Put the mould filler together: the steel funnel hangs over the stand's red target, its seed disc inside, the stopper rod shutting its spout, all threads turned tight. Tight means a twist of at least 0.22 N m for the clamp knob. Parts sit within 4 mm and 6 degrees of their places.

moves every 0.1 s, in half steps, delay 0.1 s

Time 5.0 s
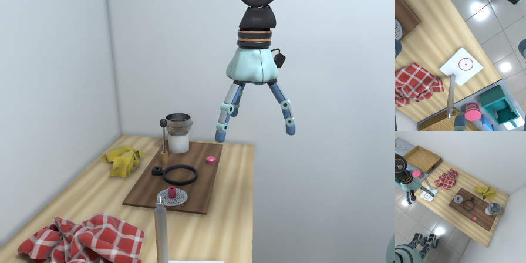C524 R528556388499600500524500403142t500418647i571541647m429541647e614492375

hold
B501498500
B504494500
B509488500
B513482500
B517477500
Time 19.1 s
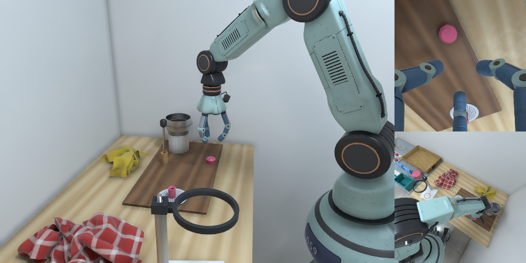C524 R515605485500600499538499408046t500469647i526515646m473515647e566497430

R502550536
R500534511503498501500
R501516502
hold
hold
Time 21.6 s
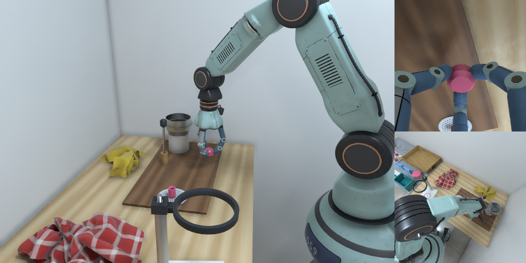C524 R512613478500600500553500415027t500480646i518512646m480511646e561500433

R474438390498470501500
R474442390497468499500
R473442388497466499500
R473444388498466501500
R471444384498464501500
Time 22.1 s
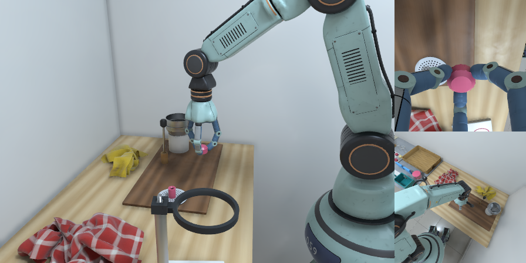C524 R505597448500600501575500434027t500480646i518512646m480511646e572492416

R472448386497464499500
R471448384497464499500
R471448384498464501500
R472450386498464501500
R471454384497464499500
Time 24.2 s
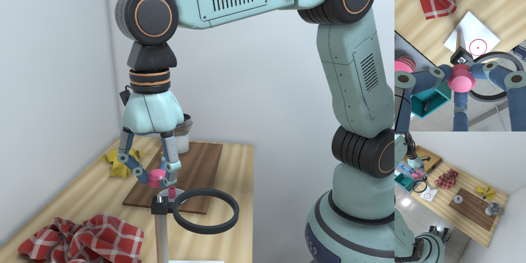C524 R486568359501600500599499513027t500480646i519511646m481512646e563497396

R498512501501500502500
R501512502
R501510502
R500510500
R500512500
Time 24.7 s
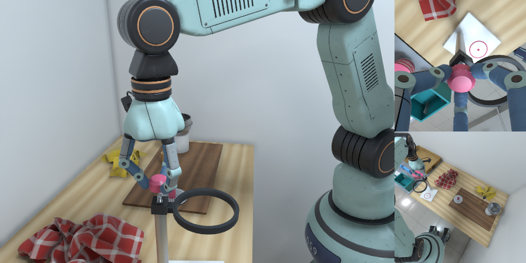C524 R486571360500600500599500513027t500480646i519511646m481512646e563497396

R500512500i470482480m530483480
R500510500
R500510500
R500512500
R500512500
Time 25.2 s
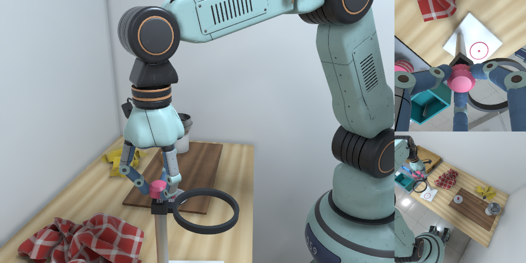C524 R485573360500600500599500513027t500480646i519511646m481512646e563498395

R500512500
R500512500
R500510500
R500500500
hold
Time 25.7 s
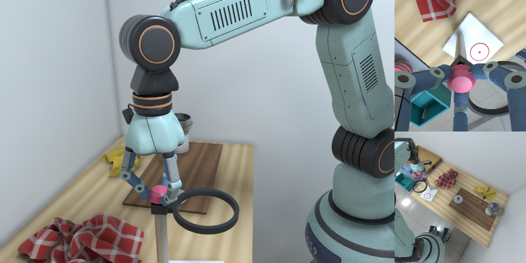C524 R486576360500600500599500513027t500480646i519511646m481512646e563498395

hold
hold
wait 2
R502498499500546500500t500523488i471482480m530483480
R504496498500594500500
R504496498500612500500t500522488i471483481m528483481
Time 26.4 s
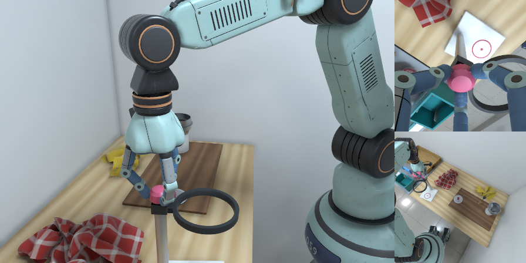C524 R486576360500600500600500499027t500480646i519511646m481512646e563498395

R502498499500614500500
R501498497500616500500t500522488i472485482m527484482
R501498497502620499500
R501498497502616499500
R501498497501616502500
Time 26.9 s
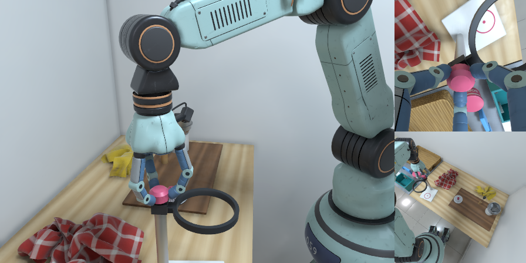C524 R486576360500600500536500407027t500479646i519511646m481511646e563498395

R501498497501618502500
R501496497500620500500
R499498498500620500500
R499498498501620502500
R499496498501616502500
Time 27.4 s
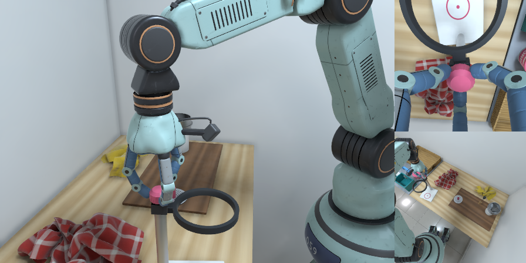C524 R486576360500600500432500427027t500479646i519511646m481511646e563498395

R499498498500616500500
R499498498500620500500
R499498498501620502500
R499498498501618502500
R499498498500620500500
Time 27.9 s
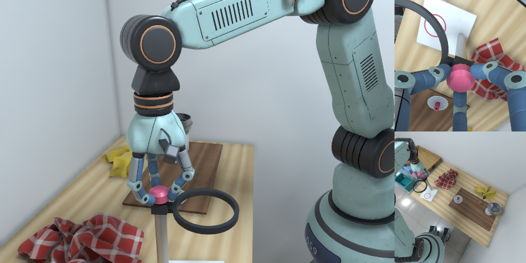C524 R486576360500600500401500517027t500479646i519511646m481511646e563498395

R497498499500618500500
R500498500501616502500
R500498500503616501500
R500498500502620499500
R500498500500618500500
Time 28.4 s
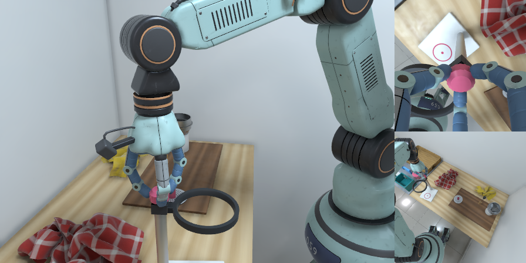C524 R486576360500600500483500598027t500480646i519511646m481511646e563498395

R500498500501618502500t500517492i479487488m522488488
R500498500501616502500t500506498i492495497m508496497
R500498500500596500500t500499500i501501500m499500500
R500498500500518500500t500497500i502502500m497501500
R500498500500434500500t500496499i503503499m496502499
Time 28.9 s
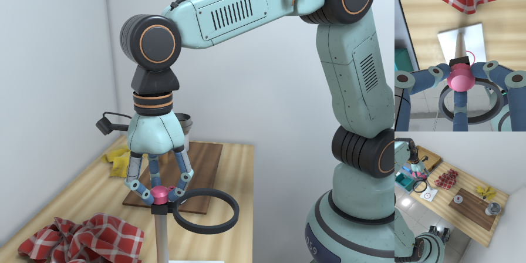C524 R486576360500600500570500571031t500478647i521512646m480512647e563498395

R502500499500394500500
R502500499499384498500i502501500m499501500
R500500500499382498500t500497501m499501501
R498500501500382500500i501500501
R500500500500382500500
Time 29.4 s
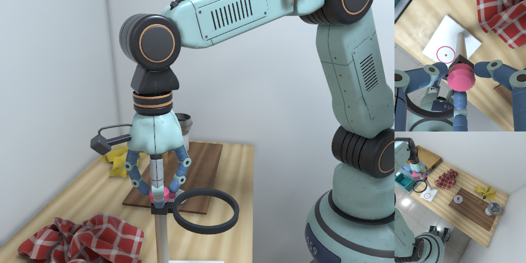C524 R486576359500600500488500599037t500474646i523514646m477514646e563498395

R500500500499382498500t500499500m499500500
R501500502499384498500i501500500
R501500502497384499500
R500500500498382501500
R500500500500382500500
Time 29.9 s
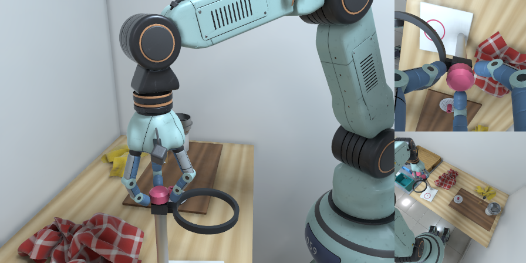C524 R486576360500600500403500522040t500472647i525514646m475514646e563498395

R500500500500384500500
R499500498499384498500
R500500500499384498500
R500502500500382500500
R500500500500382500500
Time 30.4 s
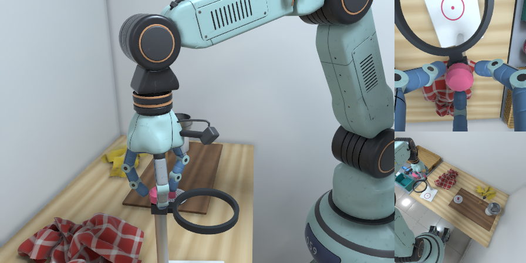C524 R486576360500600500428500430041t500472646i525514646m475514646e563498395

R500500500499382498500
R500500500499382498500
R500500500498384501500
R500500500498384501500
R500500500500382500500
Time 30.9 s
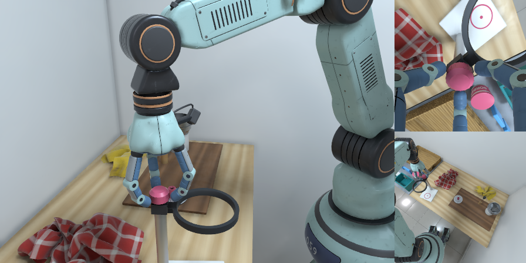C524 R486576360500600500541500409041t500472646i525514646m475514646e563498395

R500500500500382500500
R500500500500382500500t500505500i496498500m504498500
R500500500499388498500
R500500500499398498500t500505500i496498500m504498500
R500500500500436500500t500505500i496498500m504498500
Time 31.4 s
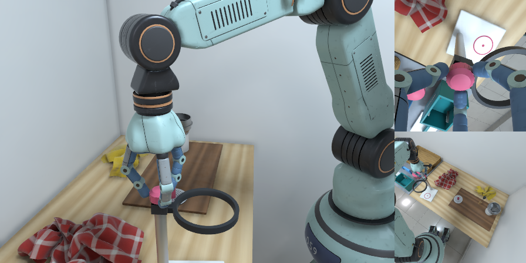C524 R486576360500600500599500484035t500475647i522513646m478513647e563498395

R500500500500478500500t500501500i496498500m504498500
Rt500505498i494496497m506496497
Rt500515493i482489490m518490490
R500500500500508500500t500517492i480487488m520489488
R500498500501546502500t500517492m520489489
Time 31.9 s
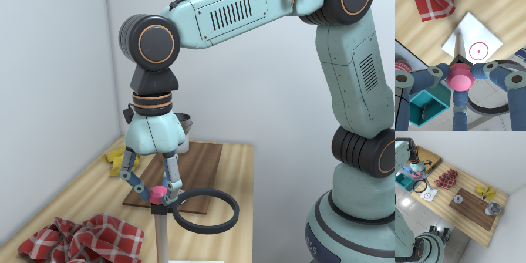C524 R486576360501600500599499513029t500478646i519512646m481511646e563498395

R502498499501588502500t500517492i480488488m520488489
R500498500500608500500i479489488
R500498500500616500500t500518491i477489487m520487488
R502498499501618502500t500521489i474487484m522485485
R502498499501616502500t500523488i471485482m525483483
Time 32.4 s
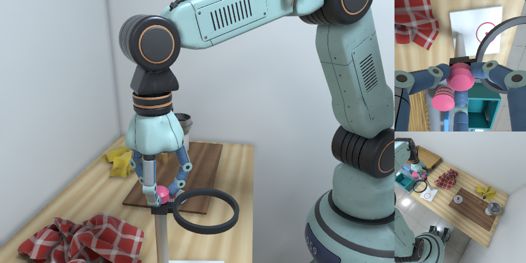C524 R486576360500600500573500431027t500479646i520510646m482511645e563498395

R502498499500618500500t500524487i470485481m526483482
R502498499500620500500
R500498500500620500500
R502498499500618500500
R502498499500618500500
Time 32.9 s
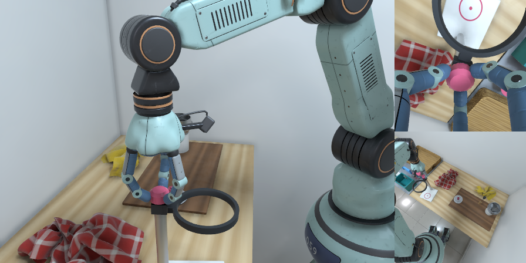C524 R486576360500600500471500404027t500479646i519510646m482511645e563498395

R501498497500618500500
R501498497500618500500
R501498497502618499500
R499498498502620499500
R499498498501618502500
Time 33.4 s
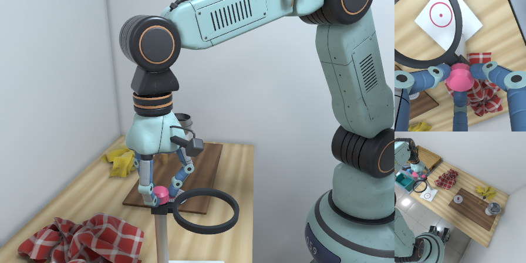C524 R486576360501600500401501484027t500479646i519510645m482511645e563498395

R502498499501618502500
R499498498501618502500
R499498498500618500500m527482481
R499498498500620500500
R499498498500620500500
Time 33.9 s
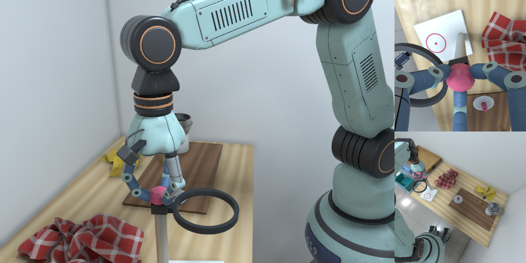C524 R486576360500600500441500581027t500479646i519511646m482511646e563498395

R500498500503620501500
R500498500503618501500
R499498498501618502500t500518491i478488487m521486487
R500498500500614500500t500506498i492495497m508495497
R500498500500596500500t500499500i501500500m499500500
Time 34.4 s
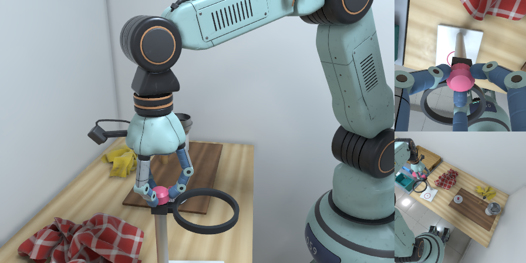C524 R486576360500600500547500588027t500479646i519511646m482511646e563498395

R500498500500518500500t500497500i502502500m497501500
R500498500500436500500t500496500i503502500m496501500
R500500500500394500500
R500500500500384500500
R500500500499384498500t500499500i501501500m499501500
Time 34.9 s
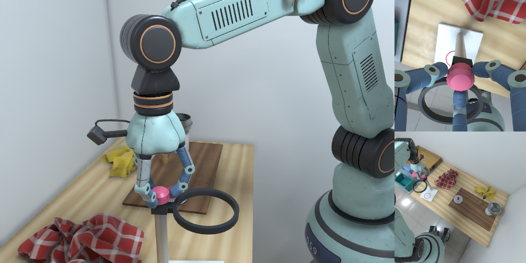C524 R486576360500600500521500598036t500474646i523513646m477512646e563498395

R500500500499382498500t500498500i501501500m499501500
R500502500500382500500i501501500m499501500
R500500500498384501500m499501500
R500500500499384498500
R500500500499382498500
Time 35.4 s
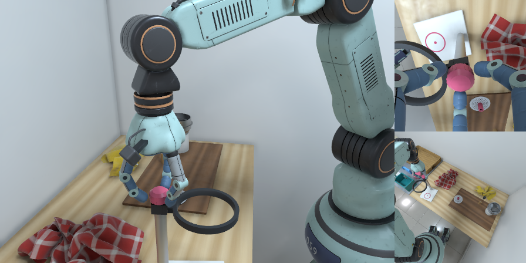C524 R486576360500600500422500563039t500472646i524514646m476514646e563497395

R500500500499382498500
R500500500500384500500
R500500500500382500500
R500500500499382498500
R500500500499382498500
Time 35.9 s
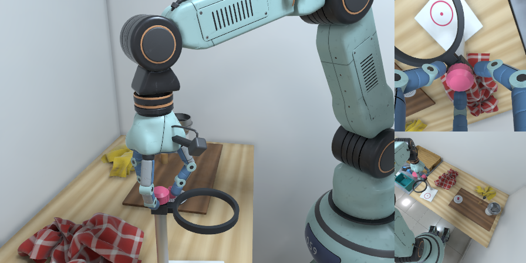C524 R486576360500600500409500458040t500472646i524514646m476514646e563498395

R500500500497382499500
R500500500498382501500
R500500500500382500500
R500500500500380500500
R500500500500380500500
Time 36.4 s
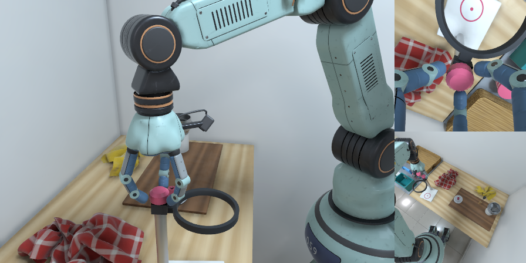C524 R486576360500600500497500400040t500472646i524514646m476514646e563498395

R500500500500382500500
R500500500499382498500
R500500500499384498500
R500500500500384500500t500504500i496498500m504498500
R500500500500386500500
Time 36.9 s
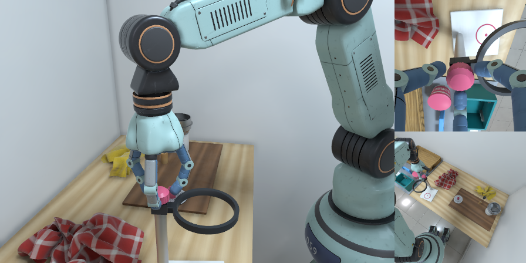C524 R486576360500600500583500444040t500472646i524514646m476514646e563498395

R500500500500398500500t500504500
R500500500498436501500t500504500i496498500m504498500
R500500500498476501500t500504500i501500500m504498500
R500500500500496500500t500503499i495497498m504497498
Rt500510495i487491493m513493493
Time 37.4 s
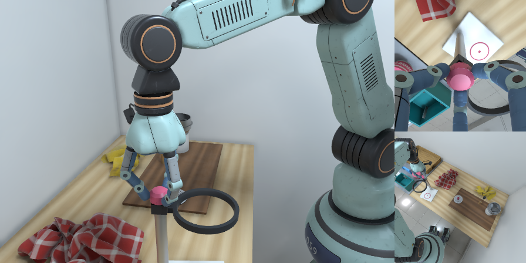C524 R486576360500600500599500513031t500477647i521513647m480511647e563497395

R500500500500508500500t500516492i479487488m520489488
R500500500500546500500t500517492i479487488m521488488
R500498500500588500500
R500498500500608500500t500516493m519488489
R500498500500616500500t500517492i477487487m521487488
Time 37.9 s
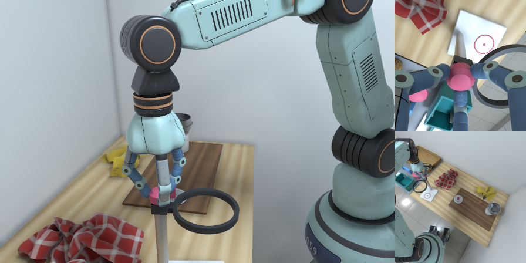C524 R486576360500600500595500469027t500478646i519511646m482511645e563498395

R500498500502620499500t500519490i474486484m523486485
R500498500502618499500t500522489i472485482m526484483
R502498499501618502500t500523488i471484481m527484482
R502498499501616502500
R502498499500618500500m528484481
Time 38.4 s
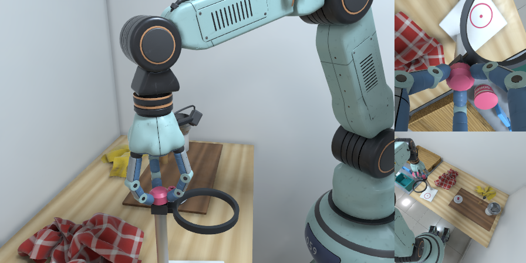C524 R486576360500600500514500401027t500478646i518511645m482510645e563498395

R500498500500618500500
R502498499500618500500
R502498499500616500500
R502498499500620500500
R501498497502618499500
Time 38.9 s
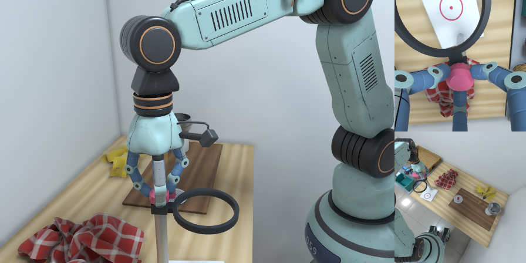C524 R486576360500600500425500434026t500479646i518511645m482510645e563498395

R501498497502618499500
R501498497501618502500
R501498497501618502500
R501498497500618500500
R499498498500616500500
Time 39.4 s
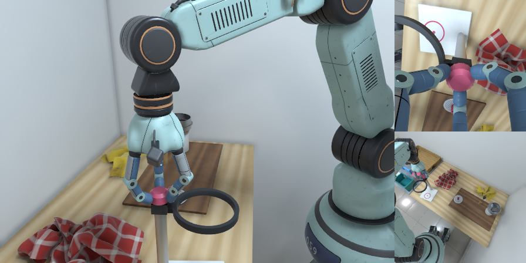C524 R486576360500600500412500548026t500479646i518512645m481510646e563498395

R499498498501620502500
R501498497501620502500
R499498498500618500500
R499498498500618500500
R499498498503616501500t500517491i479486487m522488487
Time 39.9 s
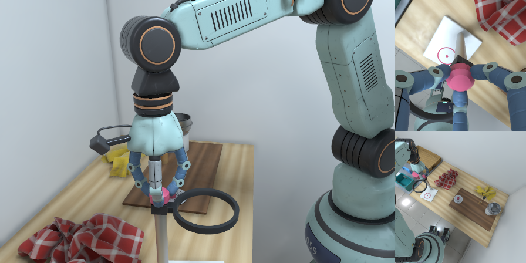C524 R486577360500600500495500600026t500479646i518512645m482510646e563498395

R499498498503614501500t500506498i492495497m508496497
R499498498500598500500t500499500i501501500m499500500
R500498500500516500500t500497500i502502500m497501500
R500500500500436500500t500496500i502502500m496501500
R500500500500394500500
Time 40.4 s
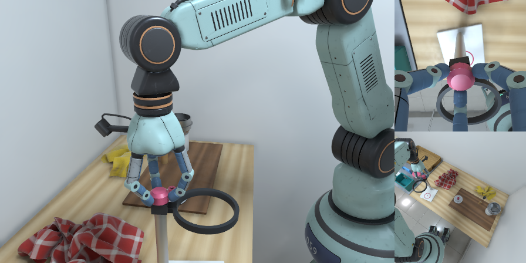C524 R486576360500600500559500581032t500477646i521513646m479512646e563498395

R500500500499386498500m499501500
R500500500499382498500t500499500i501500500m499501500
R500502500497382499500t500498500i502500500m499501500
R500500500498382501500i502500500m498501500
R501500502500384500500i502500500
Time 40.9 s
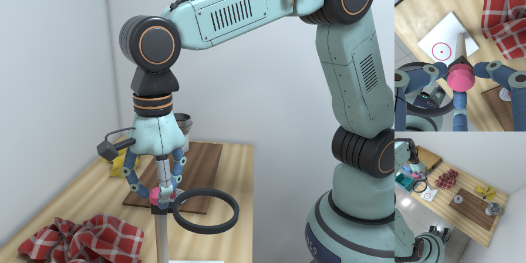C524 R486576360500600500456500590037t500473646i523514646m477513646e563498395

R500500500500384500500
R500500500499382498500
R500500500499380498500
R500500500499382498500t500499500
R500500500500384500500
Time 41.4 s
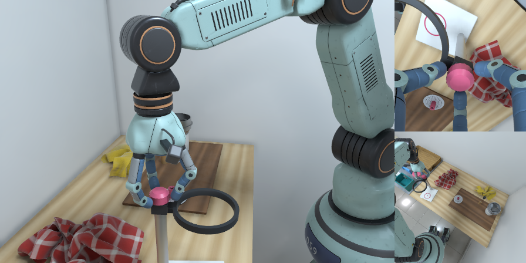C524 R486576360500600500401500511040t500473646i524514646m476514646e563498395

R500500500498382501500
R500500500499382498500
R500500500499382498500
R499500498500384500500
R500500500500380500500
